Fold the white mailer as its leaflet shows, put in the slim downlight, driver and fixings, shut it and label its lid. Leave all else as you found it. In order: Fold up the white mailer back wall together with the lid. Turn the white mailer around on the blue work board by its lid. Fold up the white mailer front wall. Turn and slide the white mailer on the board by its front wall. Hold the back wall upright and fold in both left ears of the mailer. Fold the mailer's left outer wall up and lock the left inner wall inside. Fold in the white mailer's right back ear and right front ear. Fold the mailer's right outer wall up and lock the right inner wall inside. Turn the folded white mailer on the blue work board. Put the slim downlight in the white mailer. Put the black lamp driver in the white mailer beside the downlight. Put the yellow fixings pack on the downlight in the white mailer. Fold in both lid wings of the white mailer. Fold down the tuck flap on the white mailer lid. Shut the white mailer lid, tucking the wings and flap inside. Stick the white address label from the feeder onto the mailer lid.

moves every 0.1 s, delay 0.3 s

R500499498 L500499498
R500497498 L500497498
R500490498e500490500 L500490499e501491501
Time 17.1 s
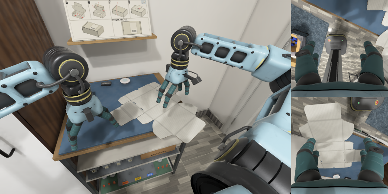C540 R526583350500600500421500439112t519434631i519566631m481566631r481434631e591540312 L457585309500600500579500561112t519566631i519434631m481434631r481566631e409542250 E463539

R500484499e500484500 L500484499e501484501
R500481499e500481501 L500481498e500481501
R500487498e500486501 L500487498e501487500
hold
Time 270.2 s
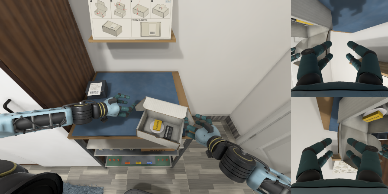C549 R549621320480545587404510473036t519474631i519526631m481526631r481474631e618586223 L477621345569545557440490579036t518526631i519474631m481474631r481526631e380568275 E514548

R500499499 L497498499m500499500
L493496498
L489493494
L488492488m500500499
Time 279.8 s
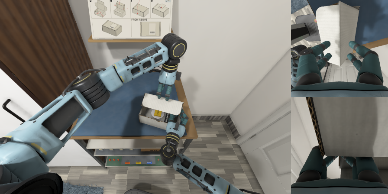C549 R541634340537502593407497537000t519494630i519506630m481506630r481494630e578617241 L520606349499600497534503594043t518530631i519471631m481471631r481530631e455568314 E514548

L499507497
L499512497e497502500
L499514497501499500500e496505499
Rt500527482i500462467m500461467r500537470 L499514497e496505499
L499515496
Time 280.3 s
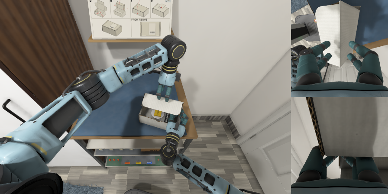C549 R541634340537502593407497537000t519494630i519506630m481506630r481494630e578617241 L520608348499600497533503594043t518530631i519471631m481471631r481530631e455569314 E514548

L499515496
L499515496
L498511497501500499500
L499507497
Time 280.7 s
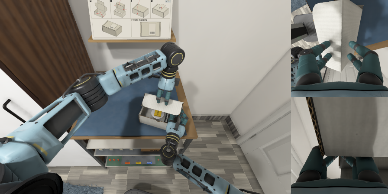C549 R541635340537502593407497537000t519494630i519506630m481506630r481494630e578617241 L520613347499600498532502595043t518530631i519471631m481471631r481530631e453571314 E514548

hold
hold
hold
Rt500515492i500477486m500478486r500521487
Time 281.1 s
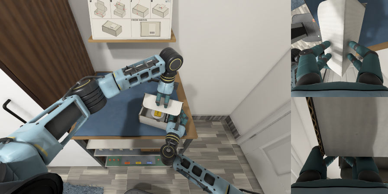C549 R541635340537502593407497537000t519494630i519506630m481506630r481494630e578617241 L519617347500600499532501595043t518530631i519471631m481471631r481530631e452574313 E514548

R499498498t501500500i500499500m500499500r500499500
R498498495t500498500i500502500m500502500r500498500
R497497491t500497500i500504500m500504500r500496500
R493497483t500494500i500507500m500507500r500495500 Lm500500499
R490496475t500494500m500507500r500494500
R488496471t499495500m500504500r500496500
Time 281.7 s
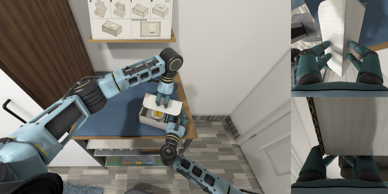C549 R541634339537502593407497537001t519491631i519508630m481508631r481491631e578617241 L519617347500600499532501595043t518530631i519471631m481471631r481530631e452574313 E514548

R487497469m500502500r500498500
R487498469t500499500i500501501 Lm500500501
R486499469t500501500
R486501470500500500500 Lr500499500
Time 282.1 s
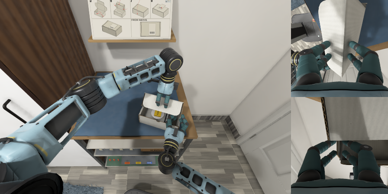C549 R537633331537502593407497537014t518484631i519514630m481515631r481485631e578618237 L519617347500600499532501595043t518530631i519471631m481471630r481530631e452574313 E514548

R486505473498499500500t500501500 Lt500499500
R488513482493495501500
R491522492488492502500
R492528498484490503500e511496499
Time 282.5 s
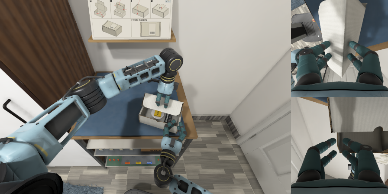C549 R533633321537502593407497537014t518485631i519515631m481515631r481485631e578619232 L519617347500600499532501595043t518530631i519471631m481471631r481530631e452574313 E514548

R493529500483489503500
R493529501482489503500
R494527502483490503500
R497519505488493503500
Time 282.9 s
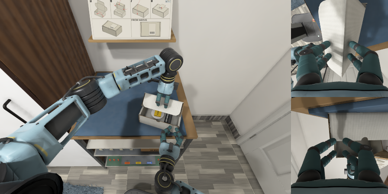C549 R529642318528517595404500528014t518485631i519515631m481515631r481485631e579619229 L519617347500600499532501595043t518530631i519471631m481470631r481530631e452574313 E514548

R500510508494496502500 Lm500500499
R502503510
R503500509499499500500
R502499506
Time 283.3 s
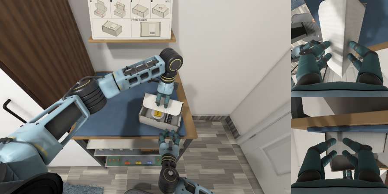C549 R527651319517534592402500518014t518485631i519515631m481515631r481485631e582618229 L519617347500600499532501595043t518530631i519471631m481470631r481530631e452574313 E514548

hold
hold
Li500503500m500503500
L499502498503500499500t500493499i500509499m500508499r500491498
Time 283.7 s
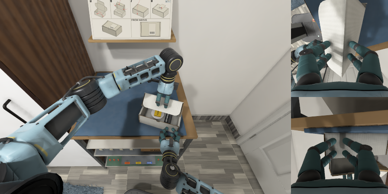C549 R528651322516536592401500517014t518485631i519515631m481515631r481485631e583618231 L519617347500600499532501595043t518530631i519471631m481471630r481530631e452574313 E514548

L498504497507500498500m500508499
L498506496509500497500m500507499r500490498
L498506495510501496500t500494499i500506499m500506499r500491499
Rr500499501 L498506494510501496500t500494499
L498506494510501496500i500505499
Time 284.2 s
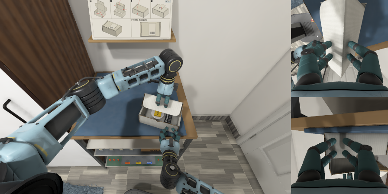C549 R528651322516536592401500517014t518485631i519515631m481515631r481485631e583618231 L519618347501600502532498595035t518527631i519475630m481475630r481527630e450575313 E514548

L498507494510500496500
R500500500 L498507495510500496500
L499507496511500496500
L499507496510500497500t500499500i500501500m500500501r500498500
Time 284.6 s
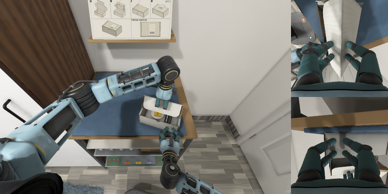C549 R528651322516536592401500517014t518485631i519515631m481515631r481485631e583618231 L519620346505599515533484593028t518523630i519478630m481479630r481523630e445578313 E514548

L499507497508500498500t500501500i500499500m500498501r500499500
L499508497505500498500t500502500i500498500r500501500
L499509498504500498500i500497500m500497500r500502500
L499509499503500499500t500502500
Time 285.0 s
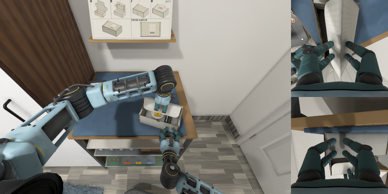C549 R528651322516536592401500517014t518485631i519515631m481515631r481485631e583618231 L519622345510596528531470590026t518522630i519479630m481479630r481522630e440580312 E514548

L499508499503500499500i500498501
L500507499t500501501m500499501r500501501
Lm500499501
L500503499501500500500
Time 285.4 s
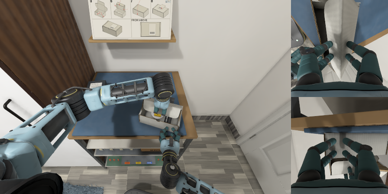C549 R528651322516536592401500517014t518485631i519515631m481515631r481485631e583618232 L519625344512593534531464588032t518524630i519476630m481476630r481524630e437582312 E514548

Lr500499500
hold
hold
L499506499503500499500
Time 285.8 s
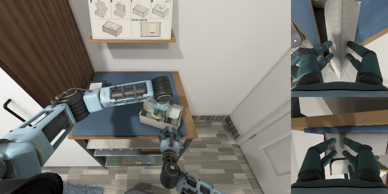C549 R528651322516536592401500517014t518485631i519515631m481515631r481485631e583618232 L519626344513593535530462587035t518526631i519475631m481475631r481526631e437583311 E514548

L498511498507500498500
L498514496509499497500
L498514495509499497500
L498513494
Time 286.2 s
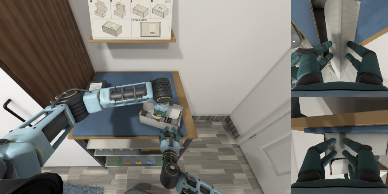C549 R528651322516536592401500517014t518485631i519515631m481515631r481485631e583618232 L518627344514592538530460586035t518526631i519475631m481475631r481526631e436583311 E514548

L497512494
L498508496
Rr500499500 Lr500499500
hold
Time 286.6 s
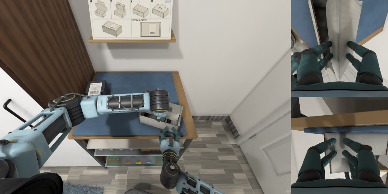C549 R528651322516536592401500517014t518485631i519515631m481515631r481485631e583618232 L518631342516587546528451582035t518526631i519474631m481474631r481526631e433586309 E514548

hold
L499504499493500503500i500501500r500499500
L498506497487500505500t500499500i500501500m500501500r500499500
L498506496483500506500t500502500i500498500m500498500r500502500
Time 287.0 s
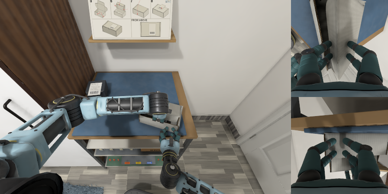C549 R528651322516536592401500517014t518485631i519515631m481515631r481485631e583618232 L518632341516587547528451582036t518526631i519474631m481474631r481526631e433587309 E514548

L498506495482500506500t500505500i500495500m500495500r500505500
L498505495482500506500t500508500i500492500m500492500r500508500
L498505496482500506500t500507500i500494500m500494500r500507500
L499505497483500506500t500505500i500497500m500497500r500506500
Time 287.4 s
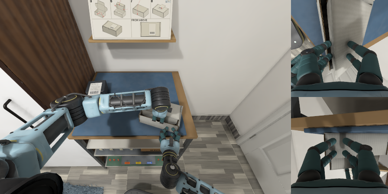C549 R528651322516536592401500517014t518485631i519515631m481515631r481485631e583618232 L517634340512593534530464588038t518527631i519473631m481473631r481527631e435586309 E514548

L499506497483500506500
L499508497483500506500r500503500
L499510498485500505500
L499508498490500504500t500497500i500505499m500505499r500496500
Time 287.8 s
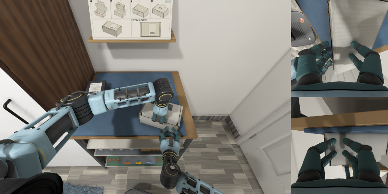C549 R528651322516536592401500517014t518485631i519515631m481515631r481485631e583618232 L516636338505599513532486594052t518535631i519467631m481467631r481534631e439586310 E514548

Lt500489499i500515497m500515497r500484498
Lt500481496i500525493m500525493r500473494
L500501499499500500500t500480495i500523492m500523492r500473492
Lt500506501i500487502m500487502r500510502
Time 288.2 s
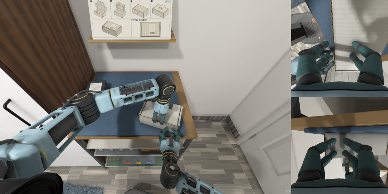C549 R528651322516536592401500517014t518485631i519515631m481515631r481485631e583618231 L516639337499600498533502594051t519536631i519469631m481469631r481535631e445585310 E514548

hold
Rr500499501
Lt500508501
Lt500500501i500502501m500502501r500500501
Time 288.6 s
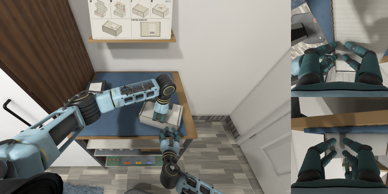C549 R528651322516536592401500517014t518485631i519515631m481515631r481485631e583618231 L516639337499600497533503594026t519524629i519482628m481482628r481519629e446585310 E514548

R499498496r500501500 L499491500t500490500i500506500r500496500
R499495491 L498476500i500505500m500505500
R498492486 L487466503t500495500i500505500m500505500r500495500
R498491483 L471467506t500497500i500505500m500506500r500496500
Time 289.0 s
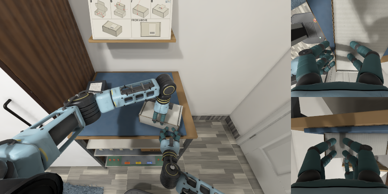C549 R528651322516536592401500517014t518485631i519515631m481515631r481485631e583618232 L516639337499600497533503594046t518532631i519470631m481470631r481529631e446585310 E514548

R498493486 L451479511i500503499m500504499
L436492515t500485495i500520493m500521493r500480493
L428501517t500497499i500504499m500505499r500496499
L426504518501499501500t500503501i500498501m500498501r500503501
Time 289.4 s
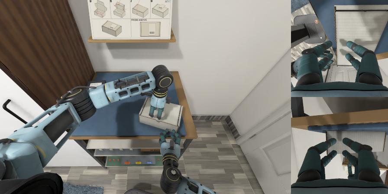C549 R528649318516536592401500517014t518485631i519515631m481515631r481485631e584617229 L510629338499600497533503594031t518523631i519476631m481476631r481524631e441582311 E514548

L425506517512496500500i500492503
L426508515527492499500m500494502
L426509513540489498500
L427510512546488497500
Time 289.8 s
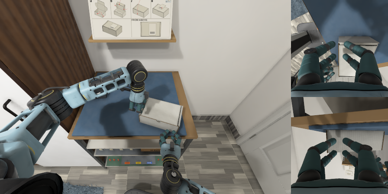C549 R528648317516536592401500517014t518485631i519515631m481515631r481485631e585617228 L486628345500600499532502595022t518519630i519481630m481482630r481518630e422581309 E514548

L427510513547488496500
L428511513547489496500
L429511514548489496500
L430512514548489496500
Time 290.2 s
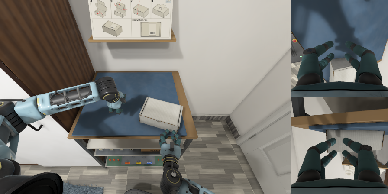C549 R528648317516536592401500517014t518485631i519515631m481515631r481485631e585617228 L459632351499590544519457588028t518522631i519478631m481478631r481522631e396578294 E514548

L433516513548489495500
L438521513548490494500
L458518508537494495500
L479511503522497497500
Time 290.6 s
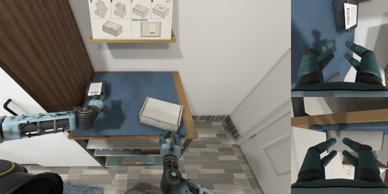C549 R528648317516536592401500517014t518485631i519515631m481515631r481485631e585617228 L433635358493551586505414551028t518522631i519478631m481478631r481522631e381570276 E514548

hold
hold
hold
L498501508
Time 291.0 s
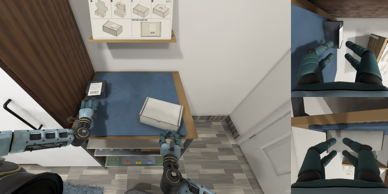C549 R528648317516536592401500517014t518485631i519515631m481515631r481485631e585617228 L419640361488515598498401515028t518522631i519478631m481478631r481522631e382578274 E514548

L495502517
L494503523
L495502523
L497502521e506505508
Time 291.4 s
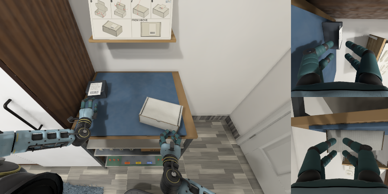C549 R528648317516536592401500517014t518485631i519515631m481515631r481485631e585617228 L419640363488514598498401514028t518522631i519478631m481478631r481522631e383579274 E514548

L498501519e506504509
L498501518
L498501517
L498501517
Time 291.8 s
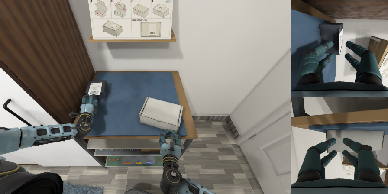C549 R528648317516536592401500517014t518485631i519515631m481515631r481485631e585617228 L417642371488514598498401513028t518522631i519478631m481478631r481522631e385581276 E514548

L499501516
L499501511
hold
hold
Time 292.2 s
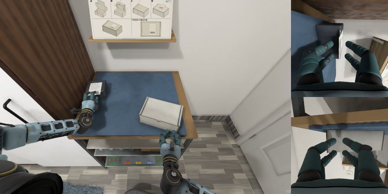C549 R528648317516536592401500517014t518485631i519515631m481515631r481485631e585617228 L416642378488514598498401514028t518522631i519478631m481478631r481522631e387583279 E514548

hold
Lt500495500i500505500m500506500r500495500
hold
Lt500495500m500506500r500495500
Lt500495500i500505500m500506500r500495500
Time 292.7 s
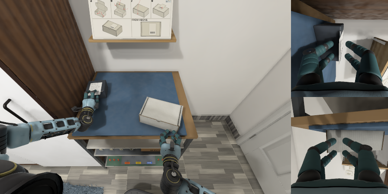C549 R528648317516536592401500517014t518485631i519515631m481515631r481485631e585617228 L416643380487514598497401514027t518522631i519478631m481478631r481522631e388584280 E514548

Lt500495500i500505500m500506500r500495500
Lt500495500m500506500r500495500
Lt500495500i500505500m500506500r500495500
Lt500495500i500505500m500506500r500495500
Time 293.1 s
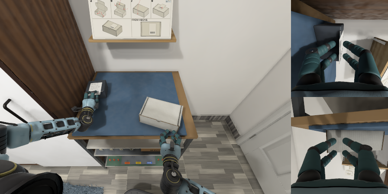C549 R528648317516536592401500517014t518485631i519515631m481515631r481485631e585617228 L416643380487514598498401514015t518515631i519484631m481485631r481516631e388584280 E514548

Lt500495500m500506500r500495500
Lt500495500i500505500r500495500
Lt500500499i500505500m500501500r500495500
Lt500501499i500505500m500501499r500498500
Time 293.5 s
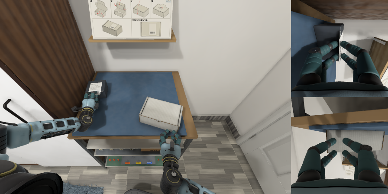C549 R528648317516536592401500517014t518485631i519515631m481515631r481485631e585617228 L416643380487514598498401514003t518509631i519489631m481492631r481510631e388584280 E514548

Lt500492497i500508497m500512495r500491496
Lt500480491i500523486m500528483r500475485
Lt500472482i500535472m500539469r500463470
Lt500471480i500537467m500540465r500461466
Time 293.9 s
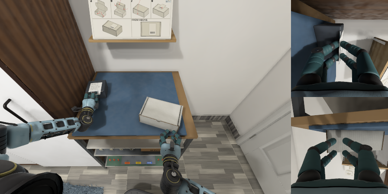C549 R528648317516536592401500517014t518485631i519515631m481515631r481485631e585617228 L416643380487514598498401514000t518509631i519494631m481493632r481507632e388584280 E514548

R501498499500501502500t500501500i500498499m500498500r500502499 L501498499r500462467
R507489499498505513500i500499500m500499500r500501500 L501493499t500473481
R513479499496510525500 L501487499m500540465
R516474498494514536500e511495491 L500480501
